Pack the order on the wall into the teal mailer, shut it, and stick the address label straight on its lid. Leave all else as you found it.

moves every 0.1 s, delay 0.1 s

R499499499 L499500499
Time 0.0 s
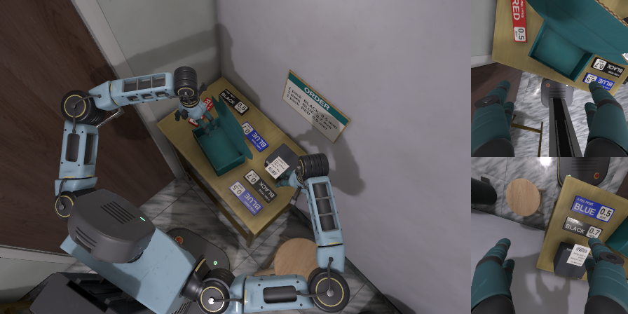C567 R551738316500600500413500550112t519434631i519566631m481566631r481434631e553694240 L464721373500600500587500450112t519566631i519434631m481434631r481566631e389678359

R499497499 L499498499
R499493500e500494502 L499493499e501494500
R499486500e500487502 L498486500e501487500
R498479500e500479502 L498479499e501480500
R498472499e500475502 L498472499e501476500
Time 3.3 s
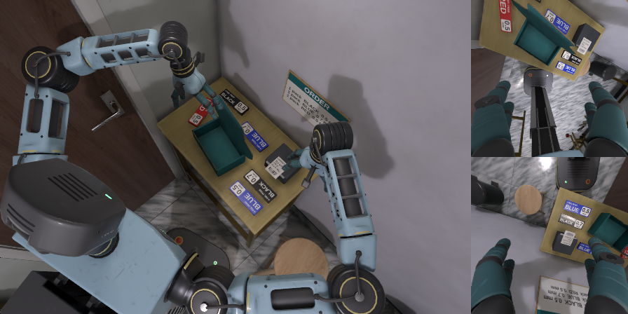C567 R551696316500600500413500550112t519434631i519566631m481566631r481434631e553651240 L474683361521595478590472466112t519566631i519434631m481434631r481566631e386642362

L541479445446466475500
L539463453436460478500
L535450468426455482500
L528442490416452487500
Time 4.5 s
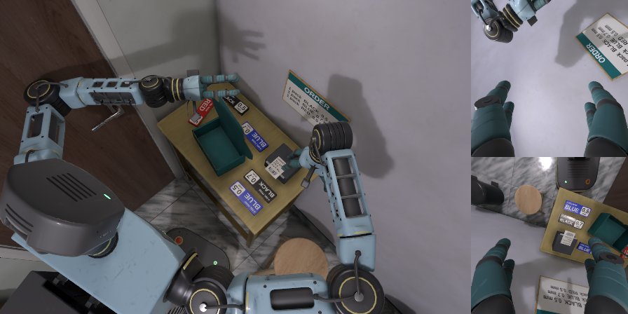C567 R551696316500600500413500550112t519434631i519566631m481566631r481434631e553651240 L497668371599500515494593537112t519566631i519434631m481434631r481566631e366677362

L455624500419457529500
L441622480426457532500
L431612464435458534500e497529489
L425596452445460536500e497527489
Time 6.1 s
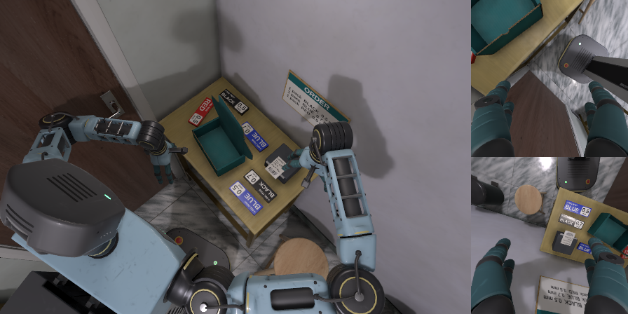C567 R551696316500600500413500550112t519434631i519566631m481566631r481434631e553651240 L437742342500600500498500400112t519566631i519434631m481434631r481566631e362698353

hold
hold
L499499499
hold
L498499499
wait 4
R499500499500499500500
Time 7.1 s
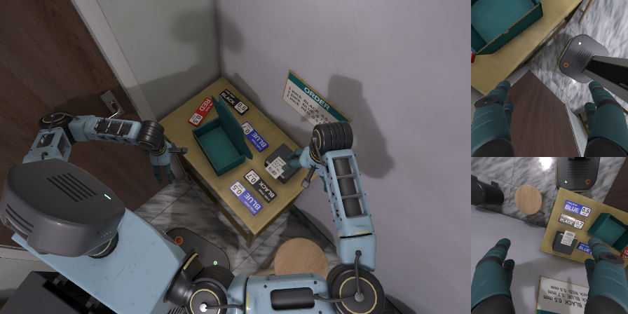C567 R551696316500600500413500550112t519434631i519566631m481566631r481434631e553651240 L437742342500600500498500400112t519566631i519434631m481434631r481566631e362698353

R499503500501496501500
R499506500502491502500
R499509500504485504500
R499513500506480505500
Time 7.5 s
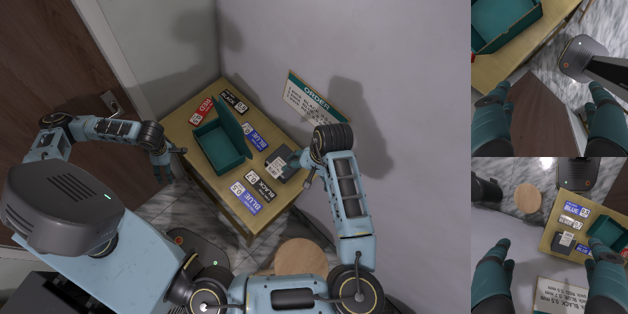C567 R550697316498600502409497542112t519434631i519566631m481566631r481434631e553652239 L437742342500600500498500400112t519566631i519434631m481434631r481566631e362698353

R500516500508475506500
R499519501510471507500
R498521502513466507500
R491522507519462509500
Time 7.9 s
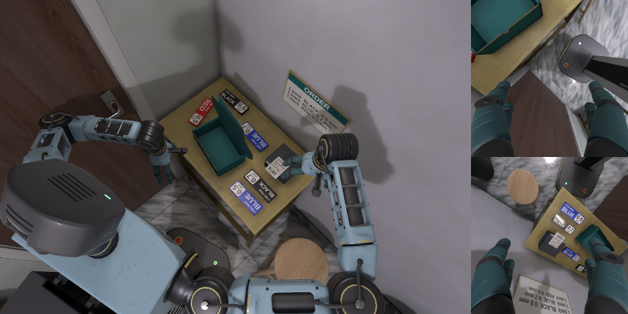C567 R550703317488599510401487511112t519434631i519566631m481566631r481434631e554656235 L437742342500600500498500400112t519566631i519434631m481434631r481566631e362698353

R473519520530461513500
R448506538541468521500
R429487554548481530500
R423465562550497538500e501515496
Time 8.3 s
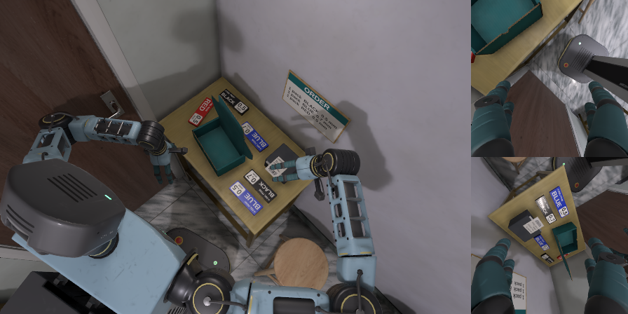C567 R537707328461584537410473466112t519434631i519566631m481566631r481434631e554662231 L437742342500600500498500400112t519566631i519434631m481434631r481566631e362698353

R434449563547511543500e501513498
R458443559541525544500e500511498
R486449553532536543500e499515499
R513466545521545541500e500514499
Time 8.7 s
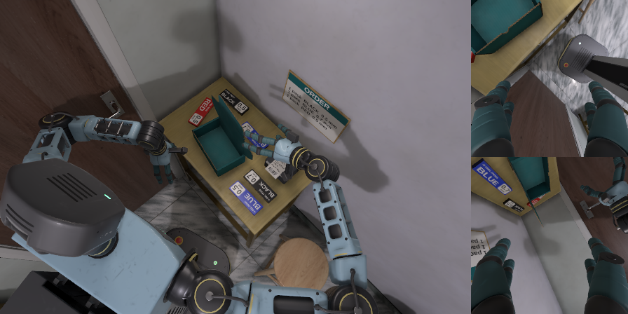C567 R519689350445532577421451464112t519434631i519566631m481566631r481434631e554666231 L437742342500600500498500400112t519566631i519434631m481434631r481566631e362698353

R532490535508550539500
R541520524493553538500e499518506
R538549511480552537500e499520510
R528575494468549535500e499520512
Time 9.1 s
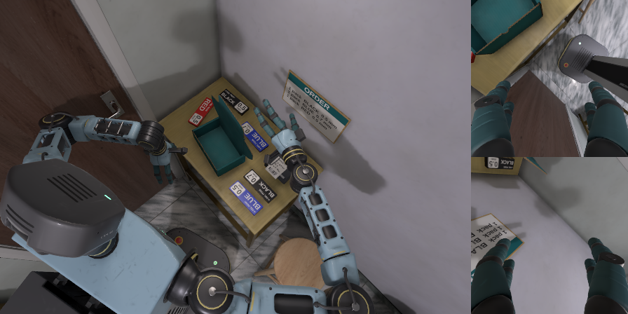C567 R532690360487516598439421505112t519434631i519566631m481566631r481434631e554671232 L437742342500600500498500400112t519566631i519434631m481434631r481566631e362698353

R513593474459543532500e498519513 L499500499
R497600455452537528500e498518513
R481598439448529524500e497519513
R468588427447521520500e497517512
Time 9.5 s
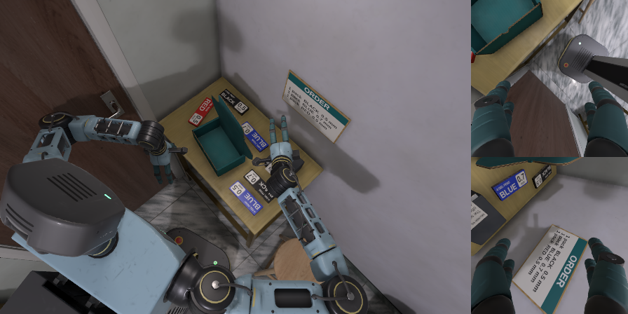C567 R535723349515561578482424563112t519434631i519566631m481566631r481434631e553677235 L437742342500600500498500400112t519566631i519434631m481434631r481566631e362698353

R461573420448514517500e497516510
R458556419451508514500e497514509
R459540423456504512500e497514507
R464526432462501510500e497512507
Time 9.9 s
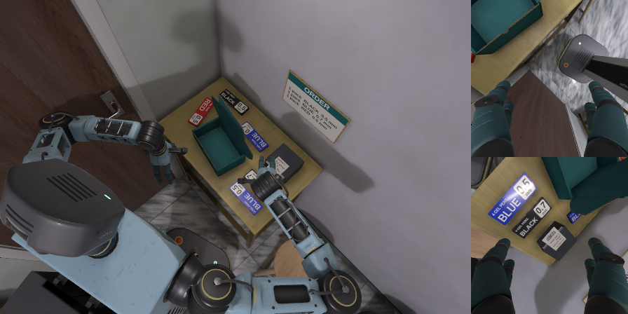C567 R522745322509594532502467594112t519434631i519566631m481566631r481434631e552681237 L437742342500600500498500400112t519566631i519434631m481434631r481566631e362698353

R470515443469499508500e497510507
R478508457476499506500
R485504472484499504500
R491501485
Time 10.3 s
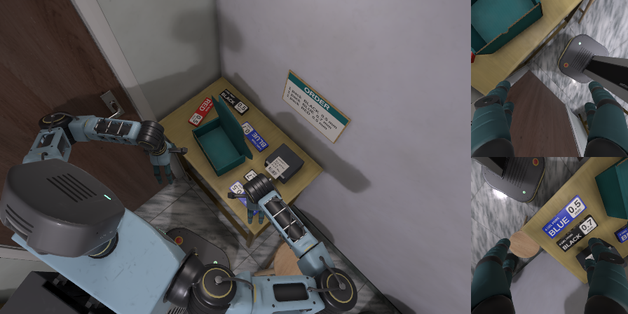C567 R514749306501600503502497600112t519434631i519566631m481566631r481434631e551684238 L437742342500600500498500400112t519566631i519434631m481434631r481566631e362698353

R496500494496500501500
hold
hold
hold
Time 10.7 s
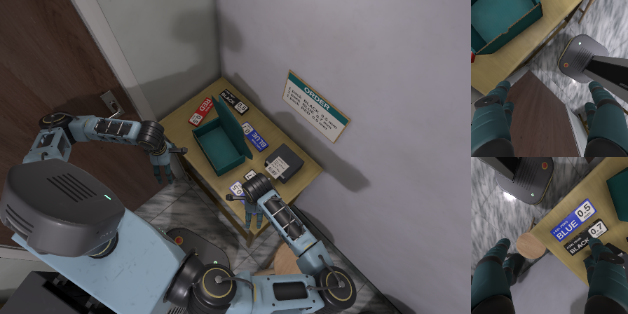C567 R513749304500600500502500600112t519434631i519566631m481566631r481434631e551684239 L437742342500600500498500400112t519566631i519434631m481434631r481566631e362698353

hold
R498499499
hold
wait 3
B501500495
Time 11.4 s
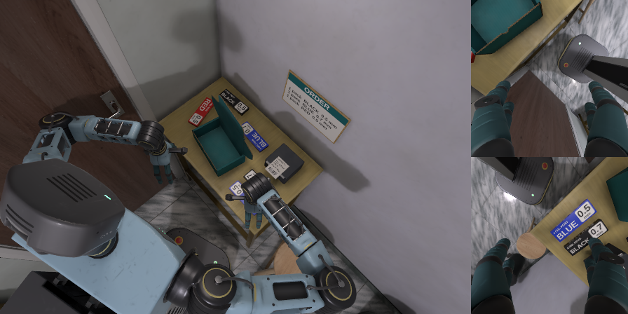C567 R513749304500600500502500600112t519434631i519566631m481566631r481434631e551684239 L437742342500600500498500400112t519566631i519434631m481434631r481566631e362698353

B502500486
B503500475
B505501464
B507501453
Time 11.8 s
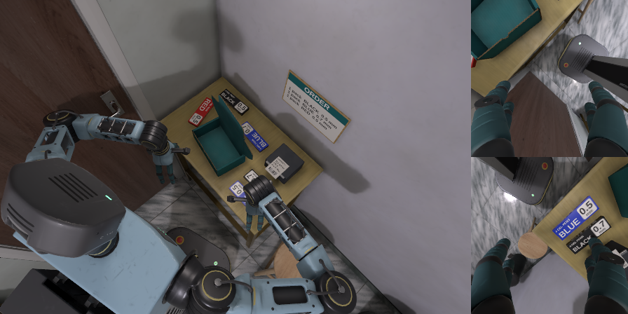C567 R516749301500600500507500600112t519434631i519566631m481566631r481434631e551684232 L441742342500600500493500400112t519566631i519434631m481434631r481566631e369698358

B508501444
B509500436
B510500430
B511500424
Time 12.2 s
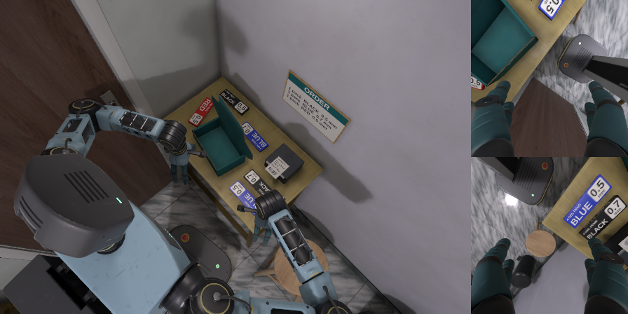C567 R524749288500600500524500597112t519434631i519566631m481566631r481434631e547684213 L458742342500600500477500403112t519566631i519434631m481434631r481566631e390698370

B511500420
B511500417
B511501416
B512501416
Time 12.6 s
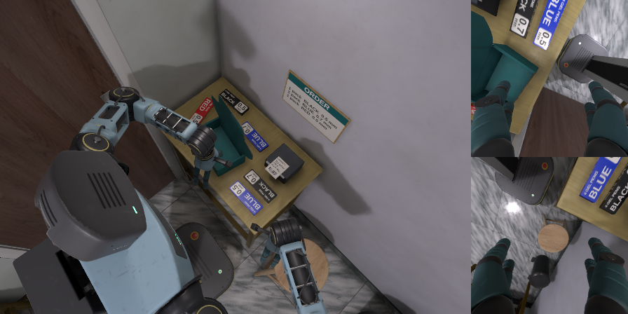C567 R532749268500600500545500589112t519434631i519566631m481566631r481434631e537684190 L480742336500600500455500411112t519566631i519434631m481434631r481566631e421698379

B512501419
B511500423
B510500428
B509500434
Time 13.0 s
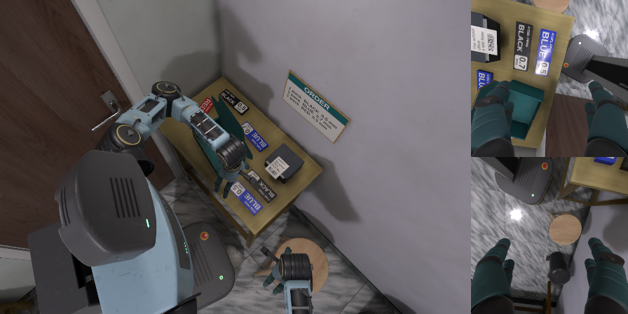C567 R535749248500600500565500576112t519434631i519566631m481566631r481434631e522684171 L500742325500600500436500424112t519566631i519434631m481434631r481566631e452698380

B508501442
B507501452
B505500462
B504500472
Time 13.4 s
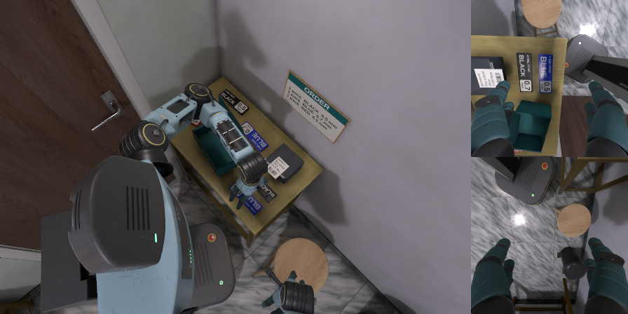C567 R535749233500600500576500565112t519434631i519566631m481566631r481434631e511684160 L512742315500600500424500435112t519566631i519434631m481434631r481566631e471698378

B502500483
hold
hold
hold
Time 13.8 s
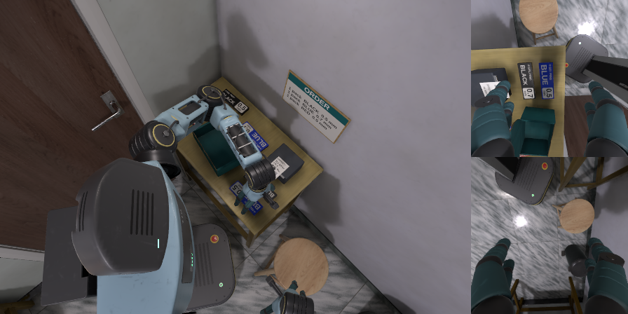C567 R534749229500600500579500562112t519434631i519566631m481566631r481434631e508684158 L515742312500600500422500438112t519566631i519434631m481434631r481566631e475698377

hold
hold
L502499507t500498500i500502500m500502500r500498500
L505498516t500488500i500512500m500512500r500488500
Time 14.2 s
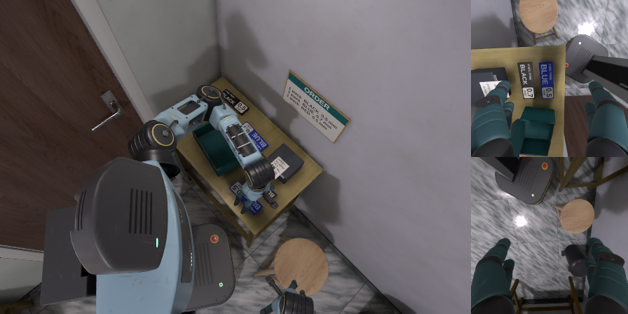C567 R534749229500600500578500562112t519434631i519566631m481566631r481434631e508684158 L515742312500600500422500438112t519566631i519434631m481434631r481566631e475698377

L511496533500499500500t500488500r500488500
L517494547500498500500t500489500i500511500m500511500r500489500
L521493559t500489500i500511500m500511500r500489500
L523493564500498500500t500489500i500511500m500511500r500489500
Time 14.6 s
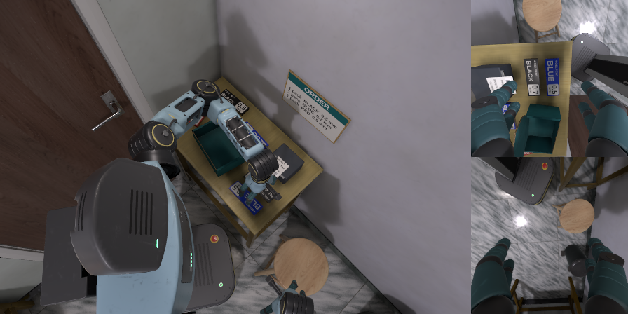C567 R534749229500600500578500562112t519434631i519566631m481566631r481434631e508684158 L519740323500600499422499437090t519553631i519446631m481446631r481554631e470692383

L522494566500498500500t500489500i500511500m500511500r500489500
L522494566501498499500t500496500i500510500m500510500r500490500
L520497567501498499500t500494500i500510500m500510500r500490500
L517500567501498499500t500497500i500503500m500503500r500497500
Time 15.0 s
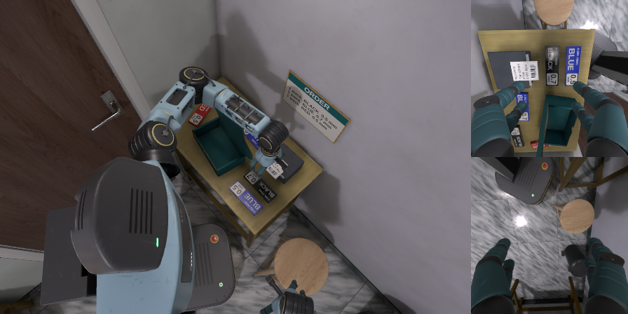C567 R534749229500600500578500562112t519434631i519566631m481566631r481434631e508684158 L527739345500600499424499435068t519542631i519458631m481458632r481542631e463686388

L511506568501498500500t500492499i500510499m500510499r500490499
L505511568501498500500t500483497i500525495m500525495r500475495
L496517566501498500500t500501500i500499500m500499500r500501500
L488521564501498499500
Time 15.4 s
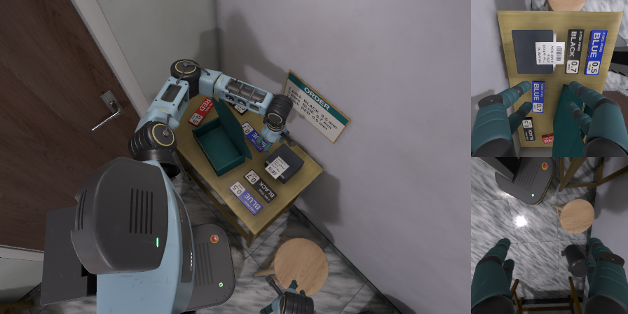C567 R534749229500600500578500562112t519434631i519566631m481566631r481434631e508684158 L531741367499600499425499434040t519530630i519474630m481474630r481526630e457682390

L481524562t500509501
L476526560501499499500i500493500m500493500r500507500
L472527558
L470527557501499500500
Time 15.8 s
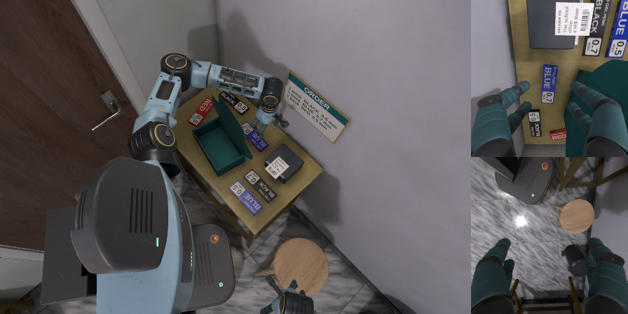C567 R534749230500600500578500562112t519434631i519566631m481566631r481434631e508684158 L526749388500600499426499432060t519538631i519462631m481462631r481538631e450678392

L468527556
L468527556501498500500
L467528555
L467528555
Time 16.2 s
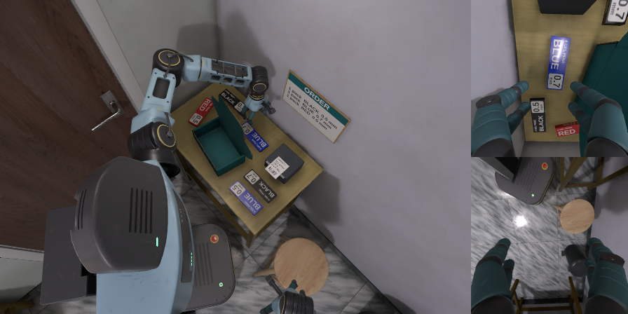C567 R534749230500600500578500562112t519434631i519566631m481566631r481434631e508684158 L516758407500600499427499431061t519538631i519462631m481462631r481538631e446675393

L466528555501499499500
L467527554
L467527553501499500500
L469526550501499500500
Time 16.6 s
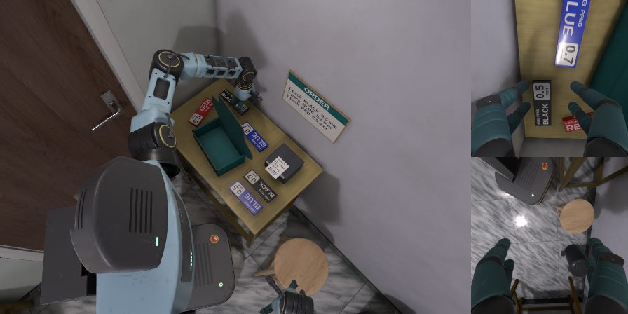C567 R534749230500600500578500562112t519434631i519566631m481566631r481434631e508684158 L505768426500600499428500431061t519538631i519462631m481462631r481538631e446678392

L474521540
L481515528501499500500e514515496
L489508515
hold
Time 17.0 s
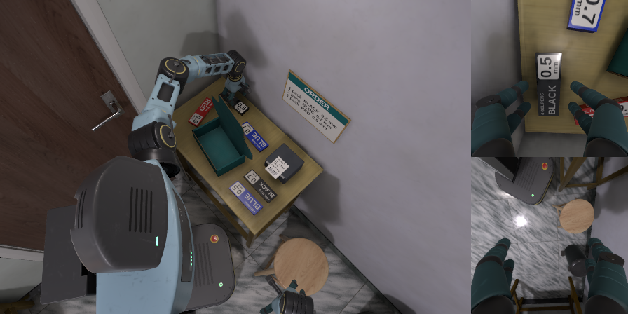C567 R534749230500600500578500562112t519434631i519566631m481566631r481434631e508684158 L497775439500600499429500430061t519538631i519462631m481462631r481538631e450684391

hold
hold
hold
hold
hold
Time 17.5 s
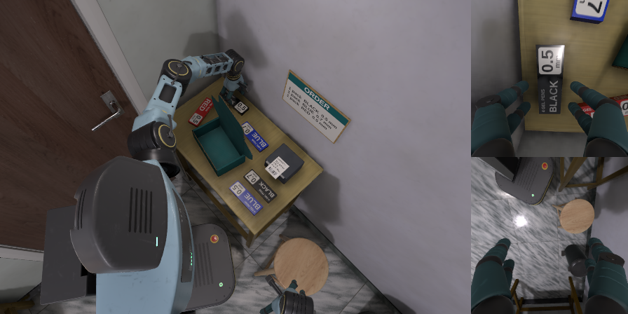C567 R534749230500600500578500562112t519434631i519566631m481566631r481434631e508684158 L497775440500600500429500430061t519538631i519462631m481462631r481538631e450684390

L501498498
hold
hold
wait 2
L499504498
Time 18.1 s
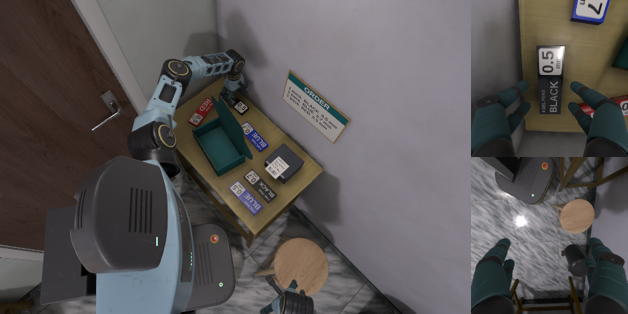C567 R534749230500600500578500562112t519434631i519566631m481566631r481434631e508684158 L497775440500600500429500430061t519538631i519462631m481462631r481538631e450684390

L498510498
L498517498
L498522498
L498523498
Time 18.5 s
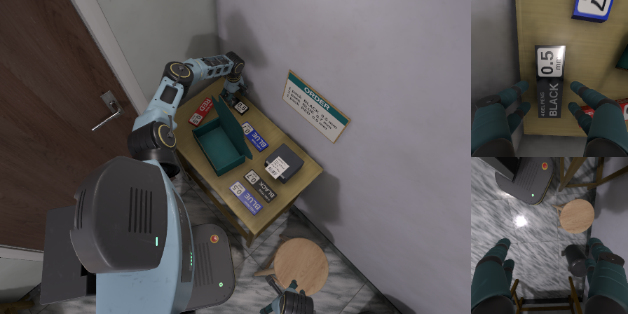C567 R534749230500600500578500562112t519434631i519566631m481566631r481434631e508684158 L497780440500600500429500430061t519538631i519462631m481462631r481538631e453688389

L498522498
L499518499
L500515499
L500509499
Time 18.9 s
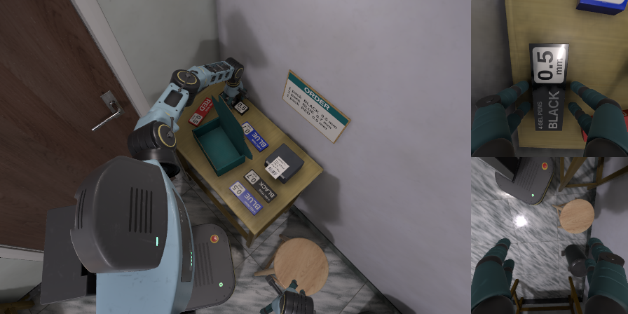C567 R534749230500600500578500562112t519434631i519566631m481566631r481434631e508684158 L497787440500600500429500430061t519538631i519462631m481462631r481538631e457693386

hold
hold
Lt500495500i500505500m500505500r500495500
hold
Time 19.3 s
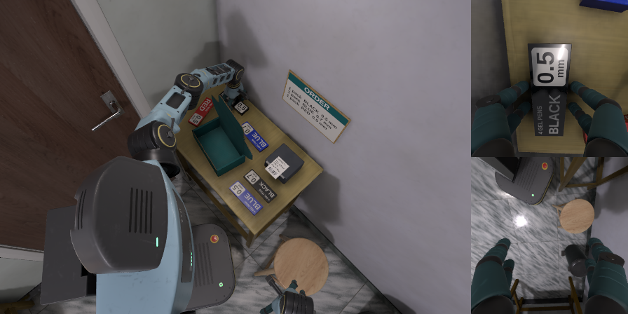C567 R534749230500600500578500562112t519434631i519566631m481566631r481434631e508684158 L497788440500600500429500430059t519538631i519462631m481462631r481538631e459694385

Lt500495500i500505500r500495500
Lt500495500i500505500m500505500r500495500
Lt500495500i500505500m500505500r500495500
Lt500495500i500505500m500505500r500495500
Lt500499500i500501500m500501500r500499500
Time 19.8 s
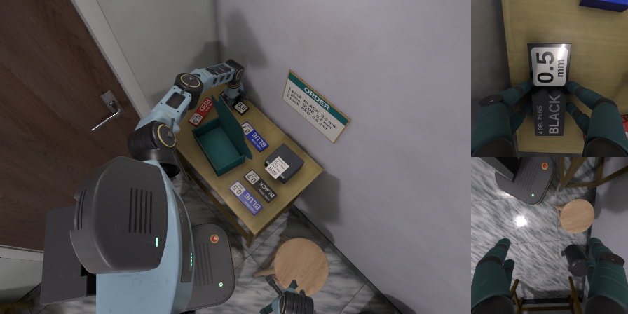C567 R534749230500600500578500562112t519434631i519566631m481566631r481434631e508684158 L497788440500600500429500430048t519532631i519467631m481467631r481532631e459694385

Lt500496499i500507499m500506499r500494499
Lt500494499i500510499m500509499r500491499
hold
Lt500495499r500492499
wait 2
L499492499
L498483499
L498467498
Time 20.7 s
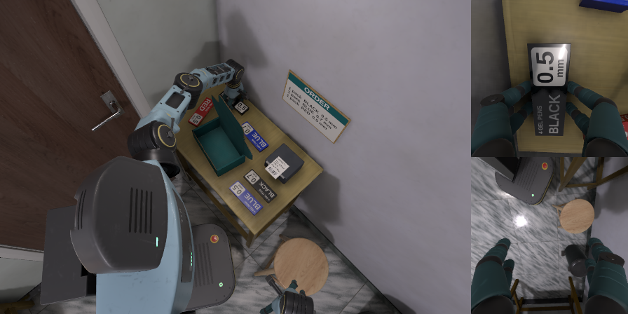C567 R534749230500600500578500562112t519434631i519566631m481566631r481434631e508684158 L497786440500600500429500430047t519531631i519468631m481468631r481532631e457693387

L497454494500501500500
L496441490
L495433486500502500500
L494428483499502500500
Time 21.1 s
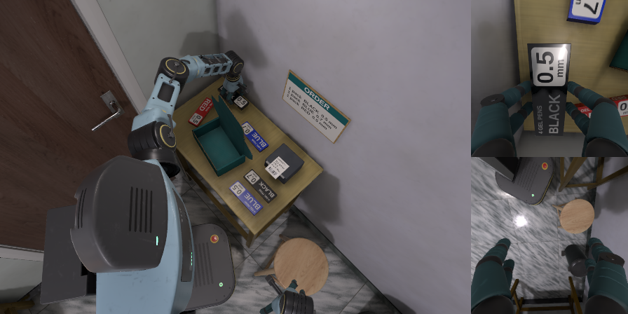C567 R534749230500600500578500562112t519434631i519566631m481566631r481434631e508684158 L496770438500600501428501430047t519531631i519468631m481468631r481532631e445678392

L493427482499502500500
L492428480499502500500
L492428479499502500500e473450494
L491429478499502500500e475454491
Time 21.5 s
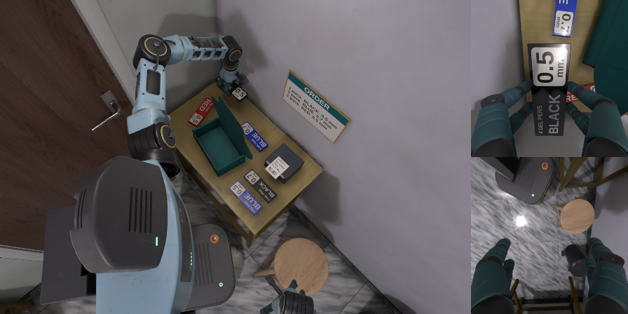C567 R534749230500600500578500562112t519434631i519566631m481566631r481434631e508684158 L494747432500600501426501432047t519531631i519468631m481468631r481532631e436658393

L490430476499503500500
L486432473499503500500
L483436467499503500500
L478443460499504500500
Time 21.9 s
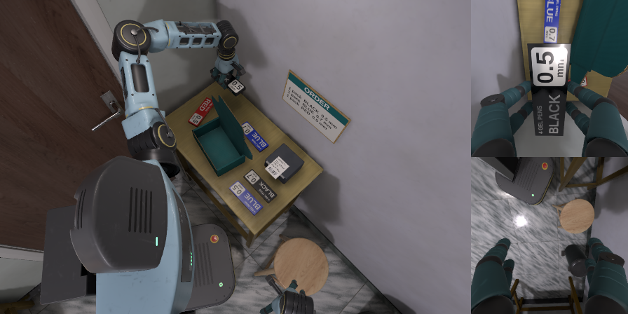C567 R534749230500600500578500562112t519434631i519566631m481566631r481434631e508684158 L490724424500600501424501435047t519531631i519468631m481468631r481532631e426644388

L472454453499504500500
L465470447499505500500
L461487443498505500500
L462506442498506500500
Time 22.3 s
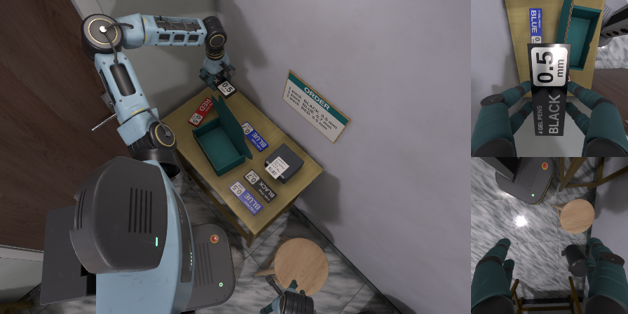C567 R534749230500600500578500562112t519434631i519566631m481566631r481434631e508684158 L479713408500600502421501439047t519531631i519468631m481468631r481532631e414631376

L465523444498505500500
L473539449499505500500
L481550454499504500500
L490558461499504500500
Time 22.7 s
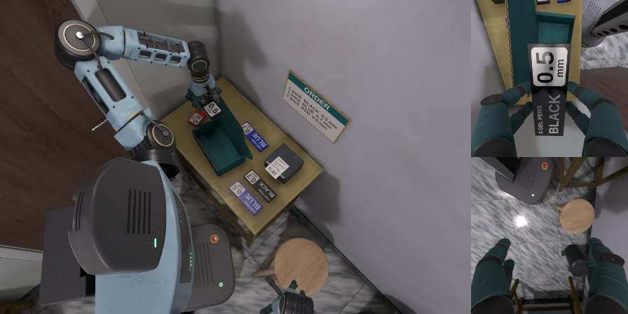C567 R534749229500600500578500562112t519434631i519566631m481566631r481434631e508684158 L470723391500600501418501443047t519531631i519468631m481468631r481532631e408628369

L498562467499504500500
L505565473499504500500
L512566477
L518565482499503500500
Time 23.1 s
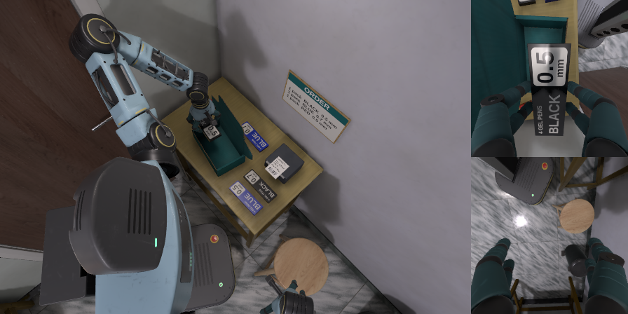C567 R534749229500600500578500562112t519434631i519566631m481566631r481434631e508684158 L470745381500600500415500447047t519531631i519468631m481468631r481532631e418634380

L522561486
L520549491
L516535494501501499500
L509519497
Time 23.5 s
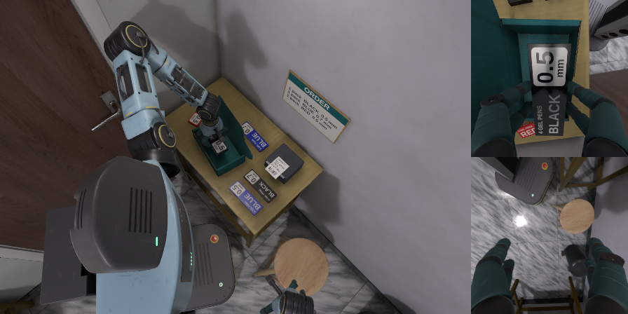C567 R534749230500600500578500562112t519434631i519566631m481566631r481434631e508684158 L477763378500600499414499448047t519531631i519468631m481468631r481532631e428650390

hold
L501501499
hold
hold
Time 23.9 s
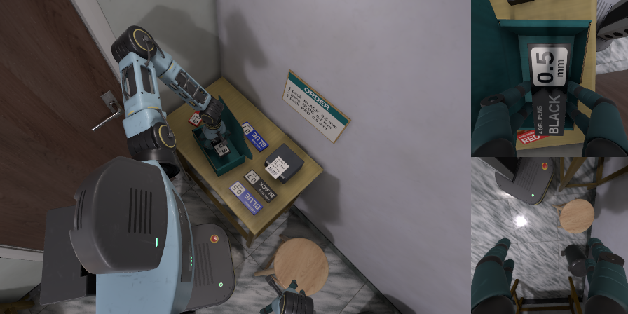C567 R534749229500600500578500562112t519434631i519566631m481566631r481434631e508684158 L478765377500600500414500449047t519531631i519468631m481468631r481532631e429652391

L502505501
L503512502500501500500
L504523503
L503531503
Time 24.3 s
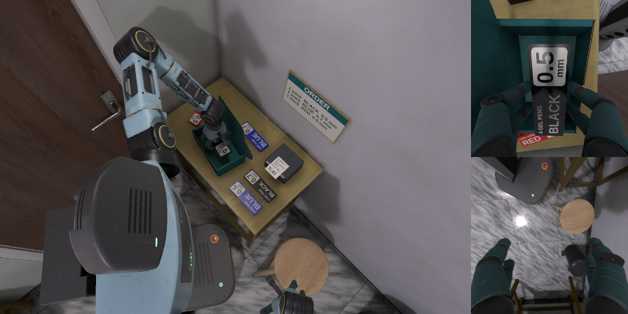C567 R534749229500600500578500562112t519434631i519566631m481566631r481434631e508684158 L479768378500600500414500449047t519531631i519468631m481468631r481532631e431655391

L502538501
L500539500
L500534499
L499527499
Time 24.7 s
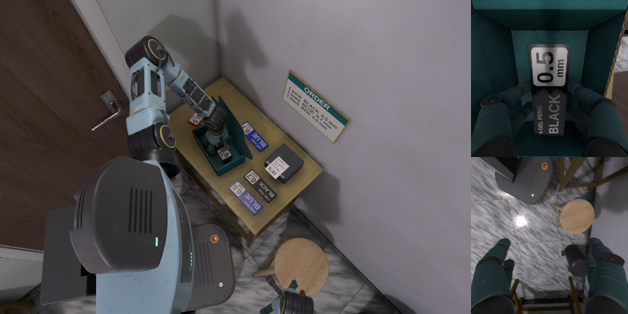C567 R534749230500600500578500562112t519434631i519566631m481566631r481434631e508684158 L480781378500600500414500449047t519531631i519468631m481468631r481532631e436665393

L499520499
L499515499t500496500i500507499m500506499r500494499
L499509499t500499500i500502500m500502500r500498500
Lt500501500i500499500m500499500r500501500
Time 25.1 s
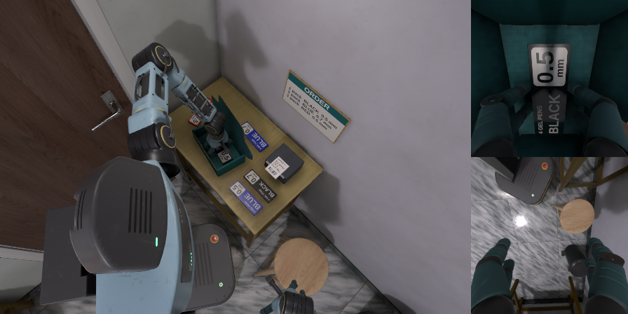C567 R534749230500600500578500562112t519434631i519566631m481566631r481434631e508684158 L480787378500600500414500450048t519532631i519468631m481468631r481532631e438670393

Lt500503500i500497500m500497500r500503500
Lt500504500i500496500m500496500r500504500
hold
hold
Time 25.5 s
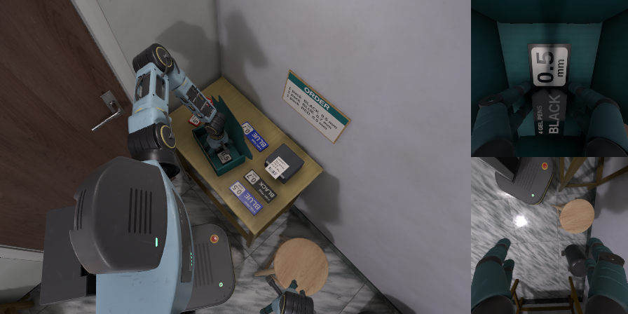C567 R534749230500600500578500562112t519434631i519566631m481566631r481434631e508684158 L480787378500600500414500449056t519536631i519464631m481464631r481536631e438670393

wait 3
L499492500
L499483500
L499468499
L498456499
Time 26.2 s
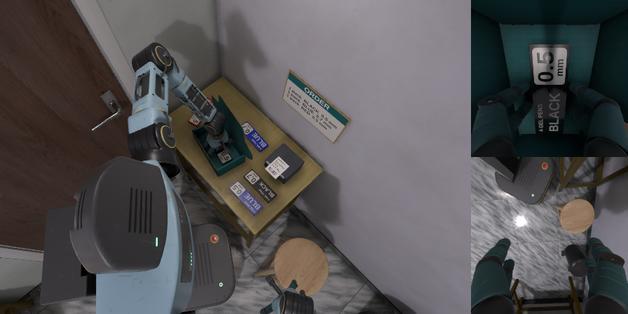C567 R534749230500600500578500562112t519434631i519566631m481566631r481434631e508684158 L480784379500600500414500449056t519536631i519463631m481464631r481536631e436667393

L495446497
L490442495500501500500t500503500i500498500m500498500r500502500e476456490
L482446496500506501500
L475455501500511501500t500502500r500502500
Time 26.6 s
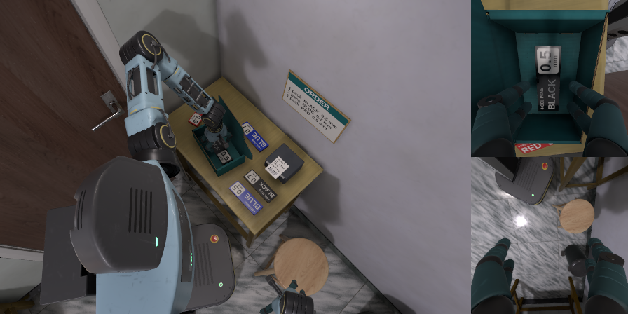C567 R534749230500600500578500562112t519434631i519566631m481566631r481434631e508684158 L478767378501600500413501450058t519537631i519463631m481463631r481537631e429652390

L470471512500517501500
L469486524499521500500
L470499533499523500500
L472506540500523500500
